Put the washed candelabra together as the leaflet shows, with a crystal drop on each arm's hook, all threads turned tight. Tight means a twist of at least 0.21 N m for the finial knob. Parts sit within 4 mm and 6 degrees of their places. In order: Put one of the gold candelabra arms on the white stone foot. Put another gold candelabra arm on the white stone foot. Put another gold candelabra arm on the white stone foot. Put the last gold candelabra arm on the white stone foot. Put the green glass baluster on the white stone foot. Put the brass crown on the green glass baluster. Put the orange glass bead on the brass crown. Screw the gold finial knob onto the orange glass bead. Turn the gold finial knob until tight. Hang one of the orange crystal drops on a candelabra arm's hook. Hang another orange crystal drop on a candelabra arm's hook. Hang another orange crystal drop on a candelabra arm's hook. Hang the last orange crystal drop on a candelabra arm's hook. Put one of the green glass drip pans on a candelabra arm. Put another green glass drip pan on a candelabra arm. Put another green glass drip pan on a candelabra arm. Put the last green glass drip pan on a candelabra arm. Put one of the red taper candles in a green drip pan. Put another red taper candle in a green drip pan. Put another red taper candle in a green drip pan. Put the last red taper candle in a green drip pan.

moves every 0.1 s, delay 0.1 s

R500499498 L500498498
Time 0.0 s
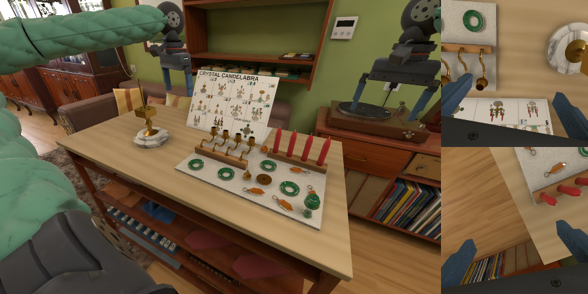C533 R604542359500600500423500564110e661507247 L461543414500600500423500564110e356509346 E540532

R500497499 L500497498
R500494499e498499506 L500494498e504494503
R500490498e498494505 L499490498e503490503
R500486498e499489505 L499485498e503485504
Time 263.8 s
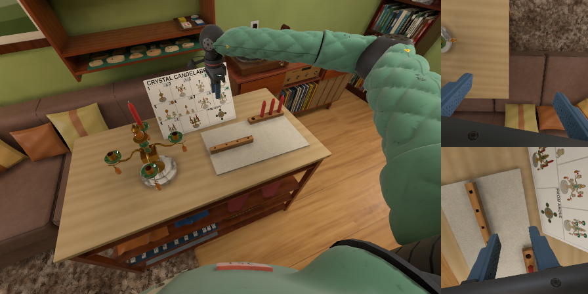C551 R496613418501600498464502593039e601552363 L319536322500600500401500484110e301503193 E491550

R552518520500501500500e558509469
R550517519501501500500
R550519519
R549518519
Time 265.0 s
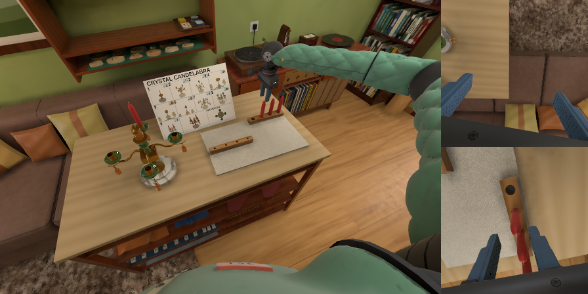C551 R551635439500600499466500594039e627558347 L319537322500600500401500484110e300504193 E491550

R498500500
hold
R498502499
R497509499
R497518499
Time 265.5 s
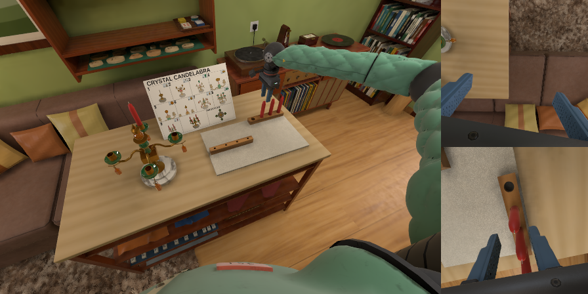C551 R552635440500600500466500594039e627559347 L319537322500600500401500484110e300504193 E491550

R497525499
R497528499
R497528499500501500500
R498527498
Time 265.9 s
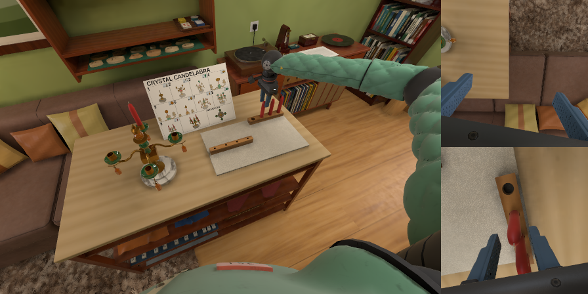C551 R551646440500600500467500594039e626564347 L319537322500600500401500484110e300504193 E491550

R499522498
R499514499
R498507499
hold
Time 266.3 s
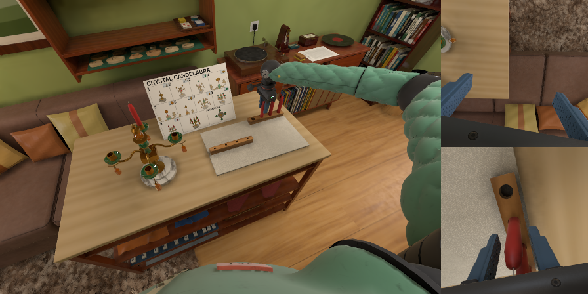C551 R551654440500600500467500595039e625567347 L319537322500600500401500484110e300504193 E491550

hold
R498500499500500500460
hold
hold
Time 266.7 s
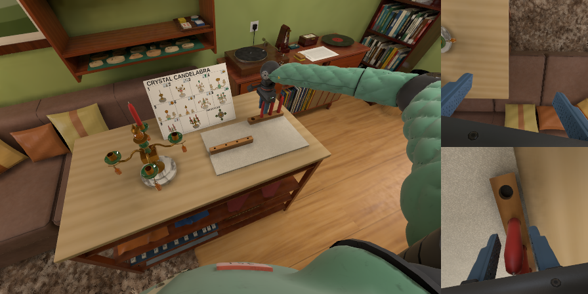C551 R551654440500600500467500595023e625567348 L319537322500600500401500484110e300504193 E491550

hold
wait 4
R498500498
hold
hold
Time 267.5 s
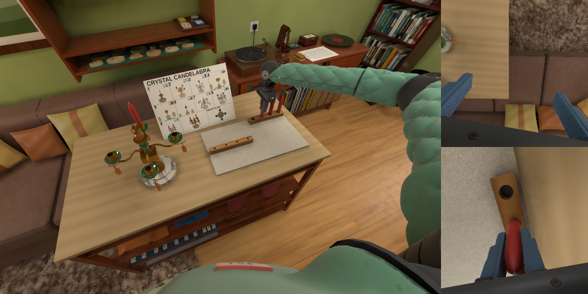C551 R551654440500600500467500595018e625566347 L319537322500600500401500484110e300504193 E491550

hold
R498490499
R498479499
R498473499
R496474497e511492493
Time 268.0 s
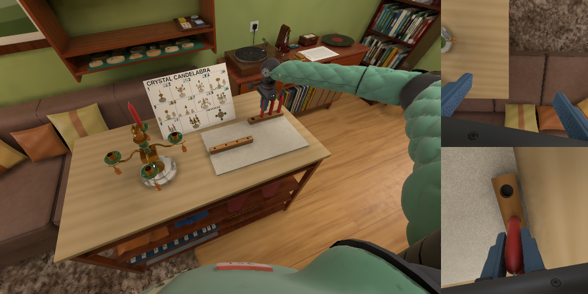C551 R551648439500600500467500595018e626564347 L319537322500600500401500484110e300504192 E491550

R488474492499499500500e510494493
R478476486e509499493
R467478479e508499494
R459476473
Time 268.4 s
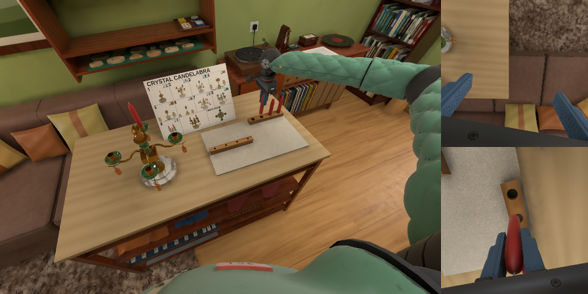C551 R546638436500600500467500594018e626560348 L319537322500600500401500484110e300504193 E491550

R455476469499499500500
R454477468
R453479468499499501500
R454480469
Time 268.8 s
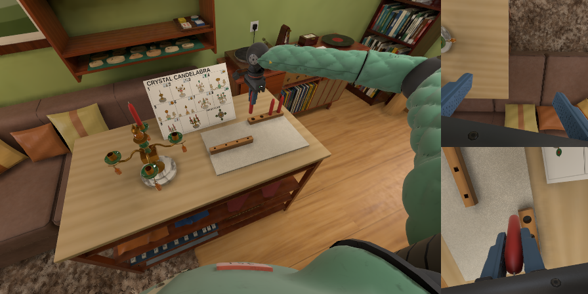C551 R530629425500600499466500594018e622557351 L319537322500600500401500484110e300504193 E491550

R454480469e503497498
R453480468499499500500
R452480468
R453482468499499501500
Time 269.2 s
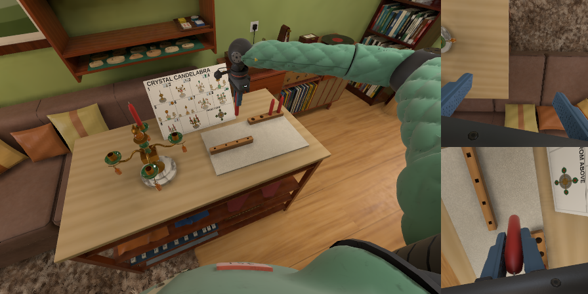C551 R509619410499600499465501594018e612554358 L319537322500600500401500484110e300504193 E491550

R452482468
R453482468500499501500e502496499
R453482468
R454482468499499500500
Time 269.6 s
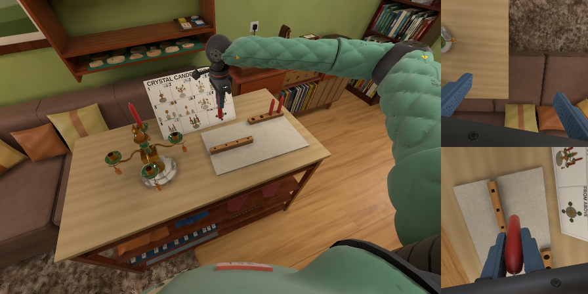C551 R492612399498600499464500593018e603552362 L319537322500600500401500484110e301504193 E491550

R452482467
R453483468499499501500
R454485469500499501500
R454486469500499501500
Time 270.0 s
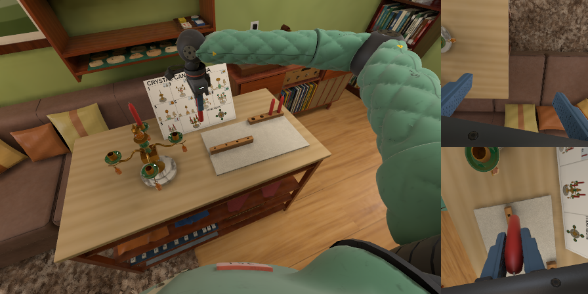C551 R471603384498600498463501593018e584548370 L319536322500600500401500484110e301503193 E491550

R457487471e501498500
R461490474499499500500e505498499
R470496480e513501497
R479501486e522503495
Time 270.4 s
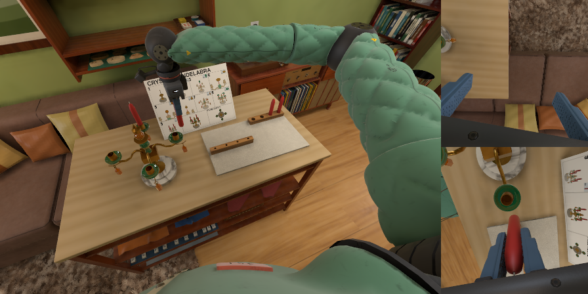C551 R455599372497600498461501592018e569546373 L319537322500600500401500484110e301503193 E491550

R490502493e535505493
R496501497
hold
hold
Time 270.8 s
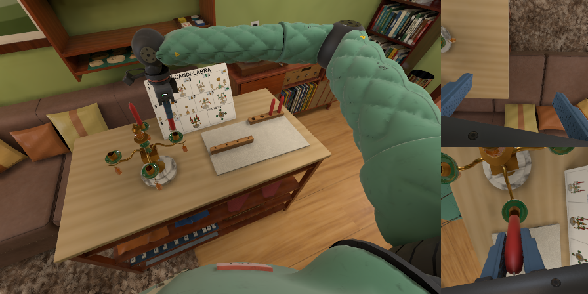C551 R451598370497600498461501592018e567545374 L320536322500600500401500484110e301503193 E491550

hold
hold
hold
R499501501
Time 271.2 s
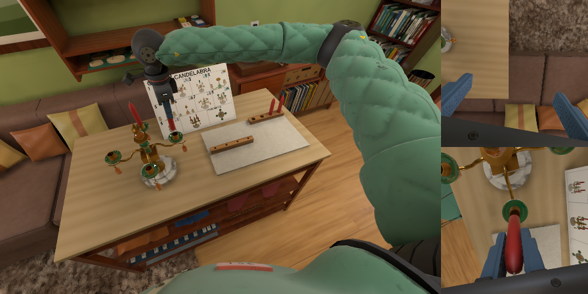C551 R451598369497600498461501592018e567545374 L320536322500600500401500484110e301503193 E491550

R499501501
hold
hold
hold
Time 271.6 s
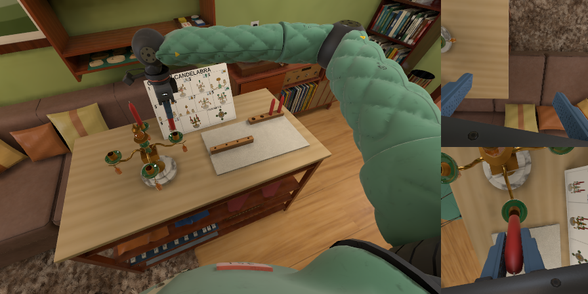C551 R451598370497600498461501592018e567545374 L320536322500600500401500484110e301503193 E491550

R498510499
R499518499501500500500
R499520499
R499516500
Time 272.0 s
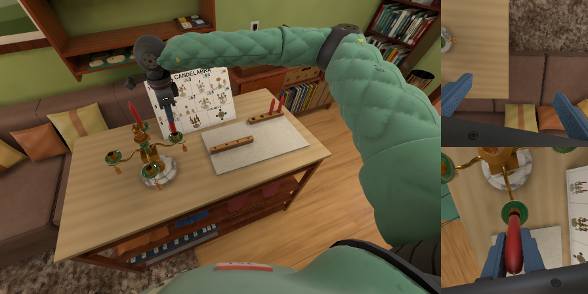C551 R451603369497600499461500592018e567548374 L320536322500600500401500484110e301503193 E491550

R499512500
R499509500
R498505500
hold
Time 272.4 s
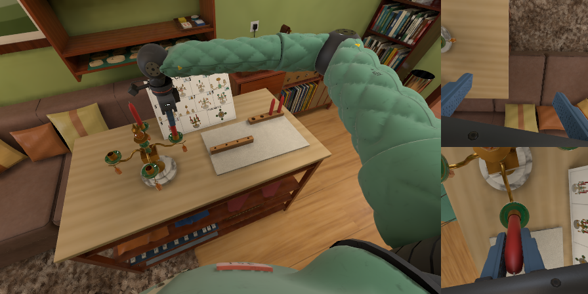C551 R451607369497600499461500592018e567550374 L320536322500600500401500484110e301503193 E491550

hold
hold
R499506500
R499511500
R498513499
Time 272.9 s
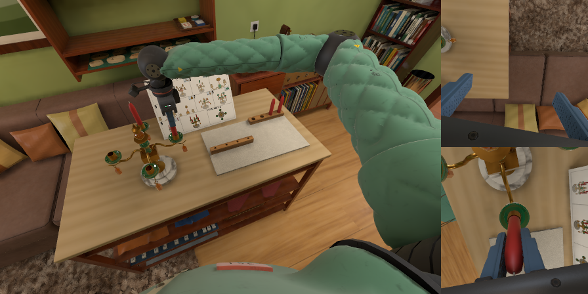C551 R451609370497600499461500592018e567552374 L320536322500600500401500484110e301503193 E491550

R498511499500500500517
R498508500
hold
hold
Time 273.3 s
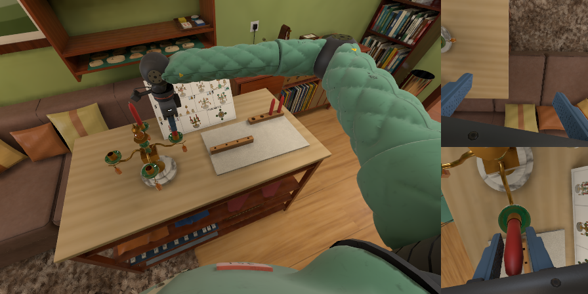C551 R451612369497600499461500592035e567553374 L320536322500600500401500484110e301503193 E491550

hold
hold
hold
R499489500
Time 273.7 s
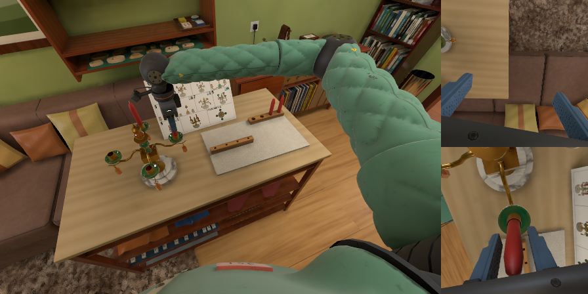C551 R451612369497600499461500592035e567553374 L320536322500600500401500484110e301503193 E491550

R499476500
R499468500
R500466500
R500469501
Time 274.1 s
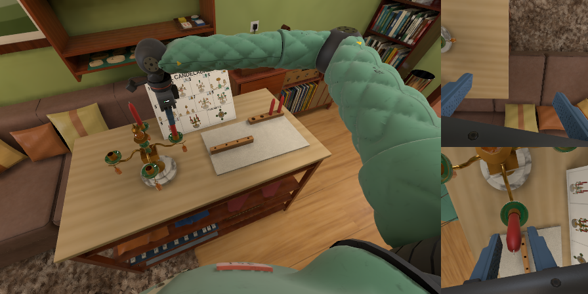C551 R451600370497600499461500592035e567547374 L320536322500600500401500484110e301503193 E491550

R502475502
R511486508
R522495515499500500504e567499485
R534503522
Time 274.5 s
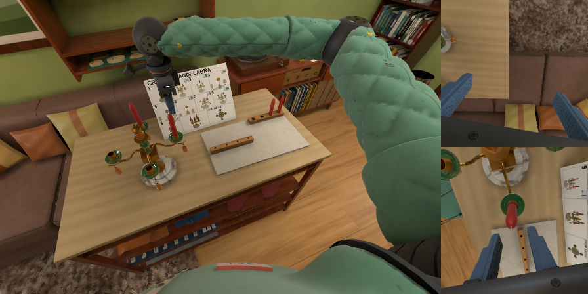C551 R455593372497600499461500592035e570543374 L320536322500600500401500484110e302503193 E491550

R542507527500501500500
R545511528
R546513529500501499500
R545514529
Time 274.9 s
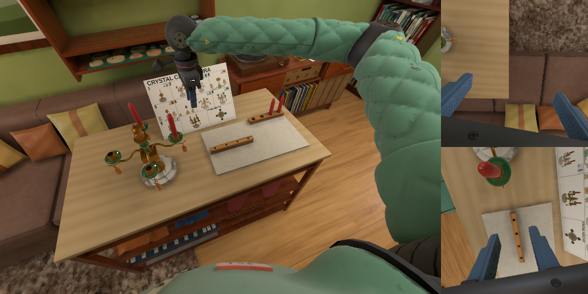C551 R475596385497600498462500593039e590545368 L320536322500600500401500484110e301503193 E491550

R545515529500501499500
R545515529e570510467
R545515529e567509466
R546515529501501499500e564511465
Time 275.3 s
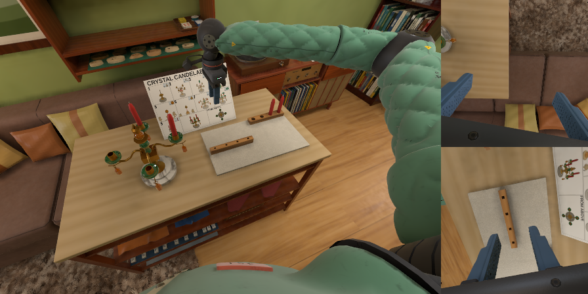C551 R495603397497600498463500593039e606548361 L319537322500600500401500484110e301504193 E491550

R545516528e558513466
R545516529e555510466
R545517530
R544516529500501499500
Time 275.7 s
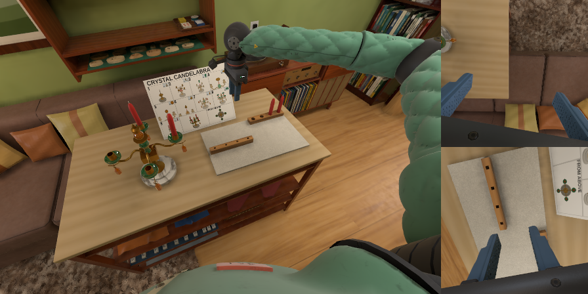C551 R512607408498600499464500593039e616548356 L319536322500600500401500484110e300503193 E491550

R545516529
R544517528
R544517528e537510471
R544518528500501499500e532508474
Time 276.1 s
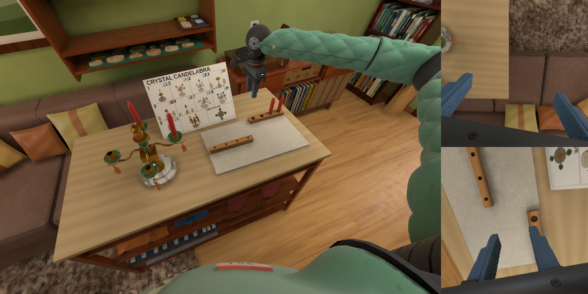C551 R531614420498600499465501593039e625551349 L319535322500600500401500484110e300503193 E491550

R545518529
R544518528
R543518528501501500500
R544519529
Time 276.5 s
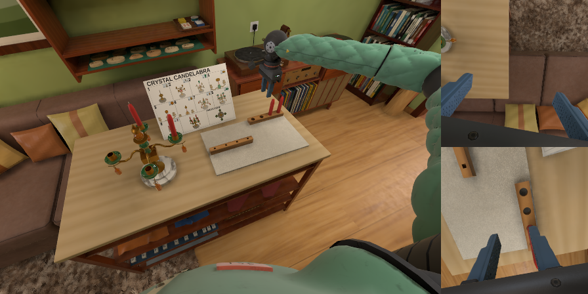C551 R551623433499600499466501594039e631554344 L319537322500600500401500484110e300504193 E491550

R542518527501501499500
R541519526
R534518522e508511492
R526516517
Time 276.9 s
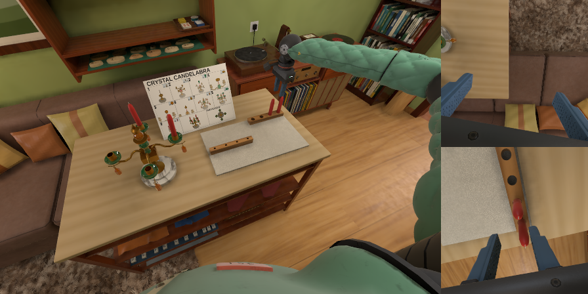C551 R571632445500600499467500594039e634557341 L319537322500600500401500484110e300504193 E491550

R516512511
R506508505
hold
hold
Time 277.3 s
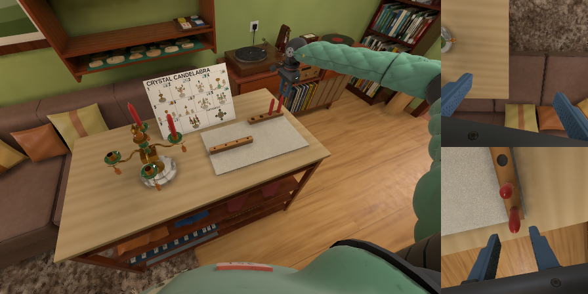C551 R576635449500600500467500594039e634558341 L319537322500600500401500484110e300504193 E491550

hold
R498500499
hold
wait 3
R497508499
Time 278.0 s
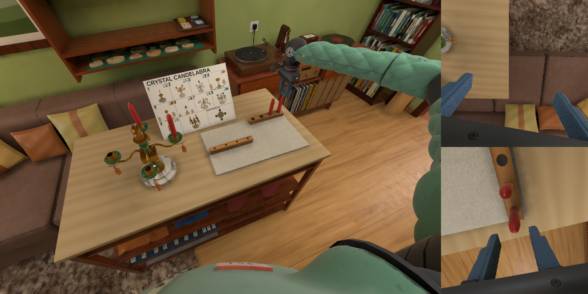C551 R576635449500600500467500594039e634558341 L319537322500600500401500484110e300504193 E491550

R497518499
R497526498
R497529499
R498528499
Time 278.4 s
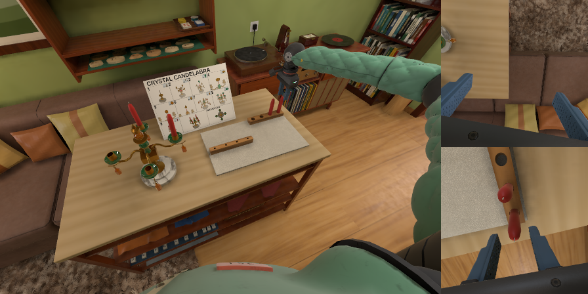C551 R576643448500600500467500594039e633562342 L319537322500600500401500484110e300504193 E491550

R498527498
R498520499
R498513499
R498507499
